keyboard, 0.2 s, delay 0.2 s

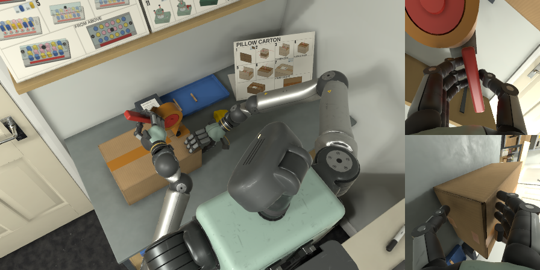R -17 1138 694, -72 61 -32, -55 -79 -27, 88, tips 0 -54 145, 23 52 146, 0 52 147, -23 52 147. L -205 918 683, -42 16 89, -76 47 -44, 17, tips 0 19 144, 23 -22 148, 0 -16 146, -23 -11 144. Camera 1258, 0 83 56, 100 -1 0

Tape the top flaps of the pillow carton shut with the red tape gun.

R> x15 L> a24 s14 i2 l3 x15
